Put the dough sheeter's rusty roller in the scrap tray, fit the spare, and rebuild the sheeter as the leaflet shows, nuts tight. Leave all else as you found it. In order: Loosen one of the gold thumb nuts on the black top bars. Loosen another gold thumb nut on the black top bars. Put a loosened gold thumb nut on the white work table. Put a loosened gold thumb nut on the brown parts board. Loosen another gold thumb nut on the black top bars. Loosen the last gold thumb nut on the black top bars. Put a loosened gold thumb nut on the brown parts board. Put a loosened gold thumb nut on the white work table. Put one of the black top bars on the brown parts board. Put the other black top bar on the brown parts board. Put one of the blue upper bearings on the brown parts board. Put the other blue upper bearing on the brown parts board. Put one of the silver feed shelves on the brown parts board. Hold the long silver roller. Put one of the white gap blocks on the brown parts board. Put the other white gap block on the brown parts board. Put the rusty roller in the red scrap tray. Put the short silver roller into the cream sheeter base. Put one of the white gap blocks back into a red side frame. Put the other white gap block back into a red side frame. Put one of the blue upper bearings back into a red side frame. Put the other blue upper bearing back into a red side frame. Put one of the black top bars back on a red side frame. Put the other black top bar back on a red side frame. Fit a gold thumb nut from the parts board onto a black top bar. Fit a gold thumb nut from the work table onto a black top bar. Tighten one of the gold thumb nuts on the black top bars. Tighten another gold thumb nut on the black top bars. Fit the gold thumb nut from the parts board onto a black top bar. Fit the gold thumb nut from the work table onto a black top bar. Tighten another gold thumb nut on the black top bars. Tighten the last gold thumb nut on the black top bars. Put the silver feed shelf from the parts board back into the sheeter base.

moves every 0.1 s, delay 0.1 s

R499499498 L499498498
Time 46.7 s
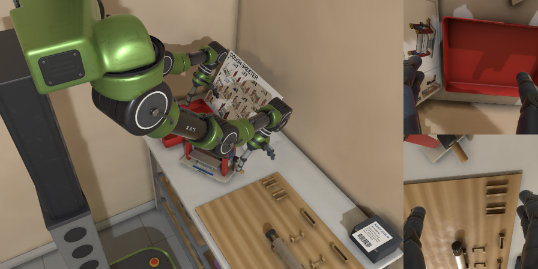C544 R552766492500600500588500547126t500425646i512574647m488574647e511683440 L501767589500600500412500453126t500575645i512426647m488426647e459683538

R499498498 L499497498
R499495498e503493502 L499495498e503493502
R499493498e503491502 L499493498e503491502
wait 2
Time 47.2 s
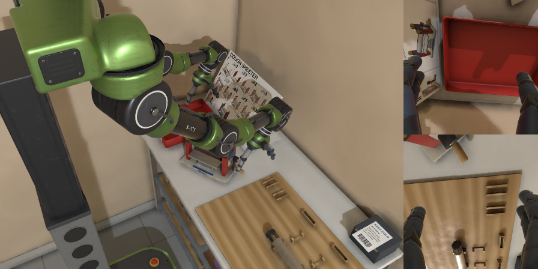C544 R552766492500600500588500547126t500425646i512574647m488574647e511682440 L501766588500600500412500453126t500575645i512426647m488426647e459682537

hold
hold
R500499499500502500500
R499499499500505500500t500502500i500499500m500499500
R500499498500510500500t500506502i500496501m500496501
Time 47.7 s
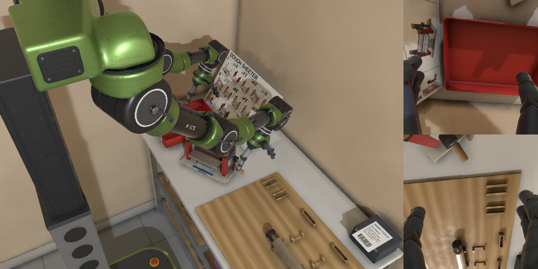C544 R552765492500600500588500547126t500425646i512574647m488574647e511681440 L501765588500600500412500453126t500575645i512426647m488426647e459681538

R500499497500514500500t500503500i500497500m500497500
R500499496500519501500t500506502i500495502m500495502
R501499495500522501500t500516503i500488503m500488503 Lt500499500i500501500m500501500
R501499494500524501500t500502499i500498499m500498499 L500499498502499497500t500495502i500504502m500504502
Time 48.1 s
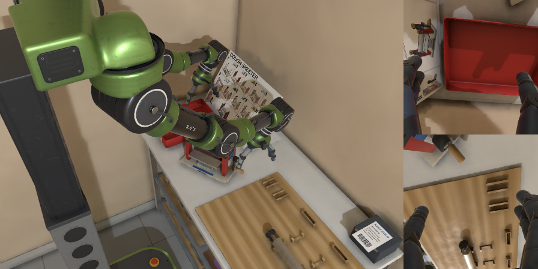C544 R553765492500600499594501535123t500430647i512570647m488570647e511682439 L501765588500600500412500453126t500575645i512426647m488426647e459681538

R502499492500525500500t500507501i500494501m500494501 L502500496504498494500t500497500i500503500m500503500
R503499492501525500500t500494497i500504497m500504497 L506501490506496489500t500494502i500505501m500505501
R503498490501526500500t500499499i500501499m500501499 L512502481508494486500t500483504i500513503m500513503
R503498489501526500500t500512501i500491501m500491501 L521503467510491483500t500497499i500503499m500503499
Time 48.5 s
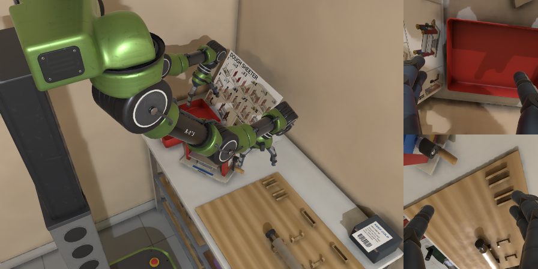C544 R553765490499600499600501508109t500438648i512564648m488564648e510686435 L502765588505600503413506451123t500571646i512430647m488430647e456685534

R503498488500525500500t500502499i500497499m500497499 L529504454511489483500t500497497i500505498m500505498
R504498487500525500500t500500498i500498499m500498499 L531504442510487485500t500499497i500500498m500500498
R505499486500525500500t500498498i500500499m500500499 L529504435509485488500t500492501i500506501m500506501
R505498486501525500500t500502499i500497499m500497499 L523502430506484492500t500499500i500502500m500502500
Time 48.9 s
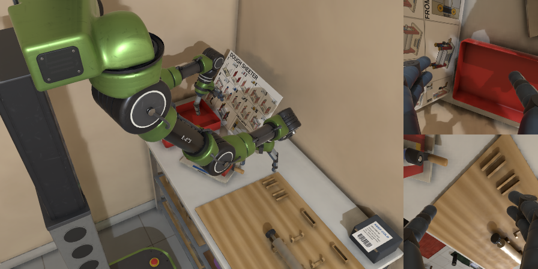C544 R555765487499600500598501480103t500440646i512560647m488560647e508690429 L511767576521596516422527444108t500563646i512437647m488437647e448696520

R505498486501525500500t500504500i500497500m500497500 L518500427504484494500t500493499i500508499m500508499
R504498485500525500500t500518501i500487501m500487501 L512497425502484497500t500492499i500509499m500509499
R504497485500525500500t500505500i500496500m500496500 L508496423501484498500t500491499i500510499m500510499
R504497484500525499500i500497499m500497499 L505494423499485500500t500496500i500503500m500503500
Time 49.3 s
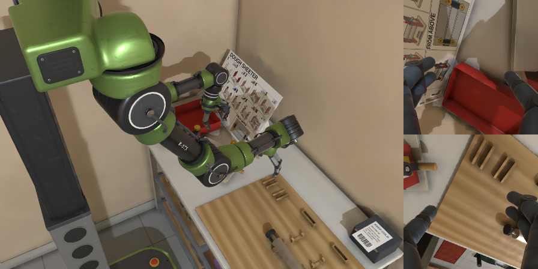C544 R557764483499600501588501453093t500446646i512556647m488556647e505694422 L518767554525593526435536433092t500555646i512445647m488445647e441701507

R504497484500525499500t500505499i500496499m500496499 L503493423498486501500t500485499i500512500m500512500
R505497484500526499500t500515499i500489500m500489500 L503492424496486502500t500495500i500505500m500505500
R505497484500526500500t500500499i500499500m500499500 L504492424494487503500t500495500i500508500m500508500
R504497483500526500500t500497500i500499500m500499500 L506491425492487504500t500496500i500505500m500505500
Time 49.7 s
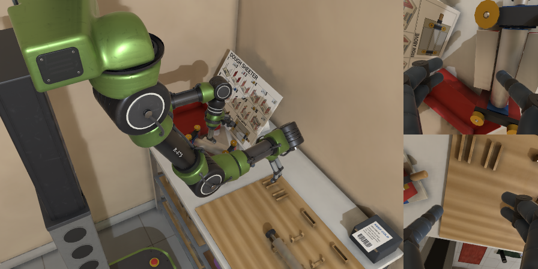C544 R558763478500600500572501430076t500455646i512548647m488548647e500698417 L520765529519594529447535423071t500543645i512455647m488455647e436704498

R504497483500525499500t500496500i500499500m500499500 L508491425491488505500i500509500m500509500
R504497484500525499500 L512491426489489506500t500495500i500505500m500505500
R504497484500525499500t500504500i500496500m500496500 L515491429486491506500t500492500i500508500m500508500
R504497485500525500500t500505500 L518492437484493507500t500496500i500502500m500502500
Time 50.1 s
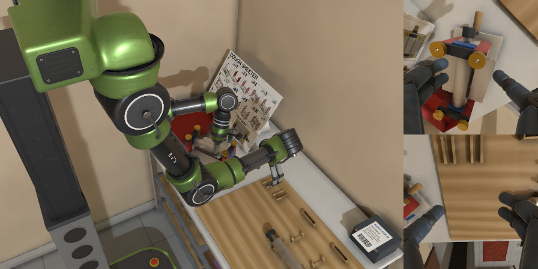C544 R560763472500600500549500413076t500453645i512546647m488546647e495701411 L522763505511597523457526413060t500540645i512462647m488462647e438704495

R504497484499525500500t500513499i500491499m500491499 L519493447482495507500t500487498i500510499m500510499
R504497485499525500500t500503500i500498500m500498500 L515495465484497506500t500495500i500505500m500505500
R504497486499525499500t500512498i500490499m500490499 L510497481488499505500t500495500i500505500m500505500
R503497487500525499500t500499500i500498500m500498500 L504498492492500503500t500500501i500501500m500501500
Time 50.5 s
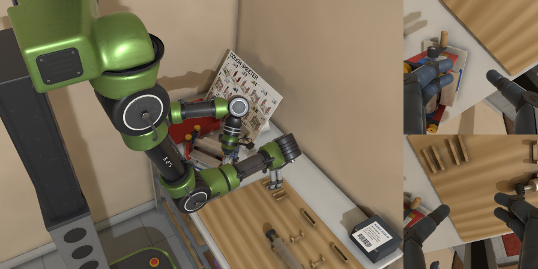C544 R562762467500600500523500403060t500463645i512540646m488540646e491702408 L528761486502600507462507408042t500529645i512470646m488470646e447701493

R502497487500525499500t500501500i500497500m500497500 Lt500488497i500509498m500509498
R502497488500525500500t500498501i500499500m500499500 Lt500498500i500503500m500503500
R502497489500525500500t500502501i500496501m500496501 Lt500492498i500506499m500506499
R503497490500525500500t500507500i500495500m500495500 Lt500505502i500498501m500498501
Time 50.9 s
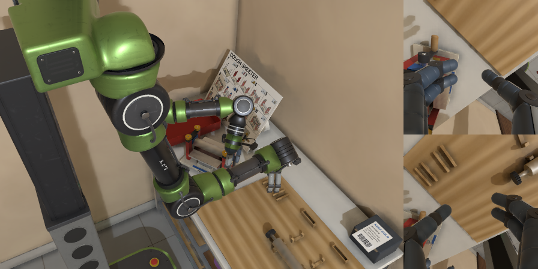C544 R563761463500600500495500400056t500464645i512536646m488536646e486704404 L529760484500600500462500408031t500523644i512475646m488475646e450700494

R502498491500525499500t500503500i500497500m500497500 Lt500504501
R502498492500526499500t500506499i500495499m500495499 Li500498501m500498501
R501499493500525499500t500513497i500489498m500489498
R501499495500525500500t500501500i500499500m500499500
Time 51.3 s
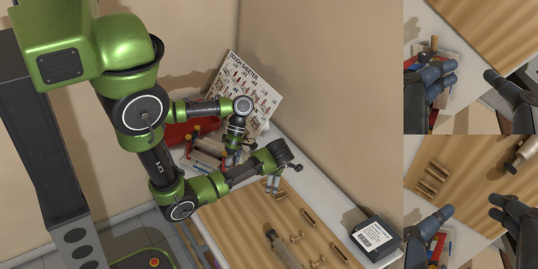C544 R564761460500600500467500406046t500469645i512532646m488532646e482705402 L529760484500600500462500408036t500527645i512474646m488474646e450700494

R501498496500523500500t500509498i500493499m500493499
R500499498500520500500t500496502i500501501m500501501
R499499498500515499500i500502501m500502501
R499499499500511499500t500496502i500501501m500501501
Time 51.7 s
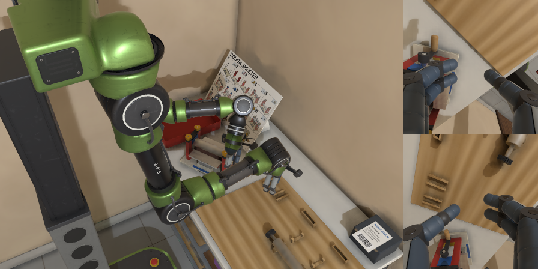C544 R565761459499600500444500417032t500477644i512525645m488525645e480705401 L529760484500600500462500408037t500527645i512474647m488474647e450700494

R499499499500507499500
R499499500
R499499500500502500500
hold
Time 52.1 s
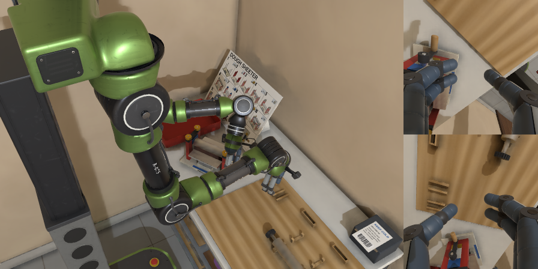C544 R565761458500600500436500423037t500473646i512527646m488527646e479706401 L529760484500600500462500408037t500527645i512474647m488474647e450700494

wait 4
R498499500 L498499500
hold
hold
hold
B500501500
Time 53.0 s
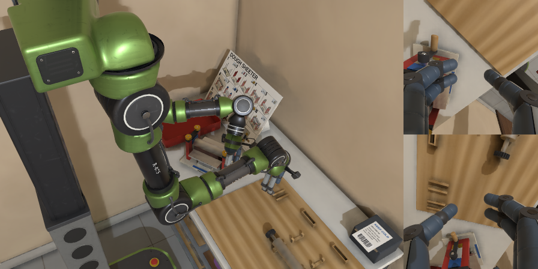C544 R565760458500600500435500424037t500473646i512526646m488526646e479706401 L529760484500600500462500408037t500527645i512474647m488474647e449700494

B498507502
B495519505
R497498501 B491533508
L494499504 B487545511
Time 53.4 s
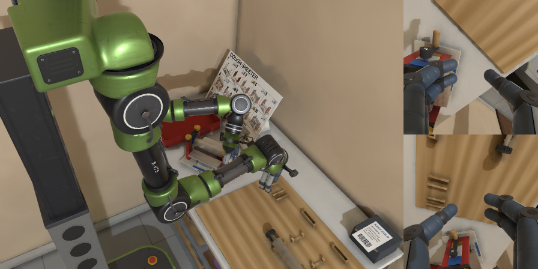C544 R562761463499600501436500423037t500473646i512526646m488526646e476706404 L526760488499600501463500407037t500527645i512474647m488474647e447700497

B484554513
B483558515
B484559515
B485555514
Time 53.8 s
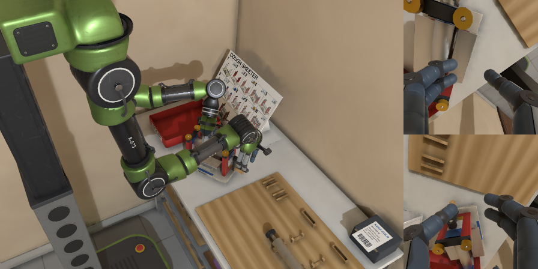C544 R541760487500600500439500421037t500473646i512526646m488526646e461706422 L504760511500600500467500406037t500527645i512474647m488474647e428700514

B486549512
B489539510
B492527507
R501500497500500500500 B496513504
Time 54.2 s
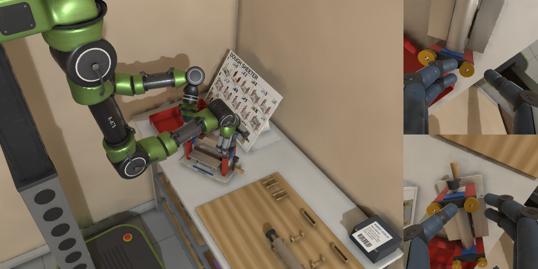C544 R526760506500600500442500419037t500473646i512526646m488526646e446706439 L488760528500600500470500405037t500527645i512474647m488474647e410700530

hold
hold
hold
hold
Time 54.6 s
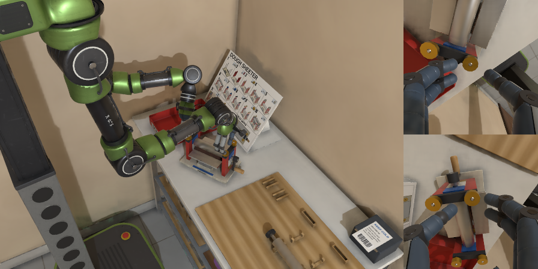C544 R525761506500600500442500419037t500473646i512526646m488526646e444706442 L487760529500600500470500405037t500527645i512474647m488474647e407700532

hold
hold
hold
hold
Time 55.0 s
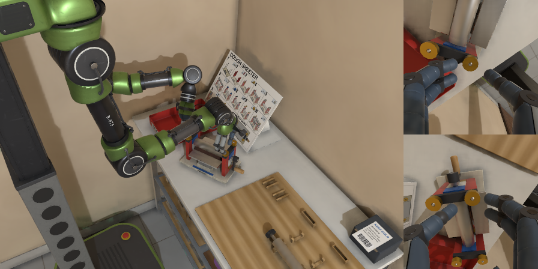C544 R524760507500600499442500419037t500473646i512526646m488526646e444706442 L486760529500600500470500405037t500527645i512474647m488474647e407700532

hold
R500501498500501500500 L501502498500503500500
R500503499500502500500 L501505499500506500500
R499505499500503500500 L501508498500510500500
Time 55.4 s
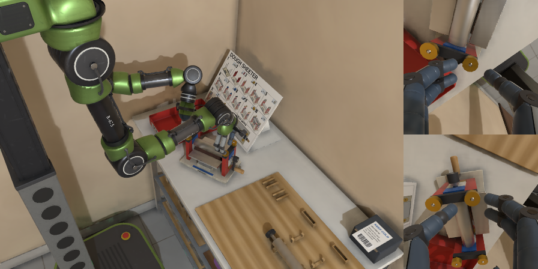C544 R525761507500600500442500419037t500473646i512526646m488526646e444706442 L487761529500600500469500405037t500527645i512474647m488474647e407700532

R499506499500504500500 L501511498500513500500
R500507498501505500500 L500514498500516500500
R500509497501506500500 L500515499500517500500
R501514497501509500500 L499514500500515500500
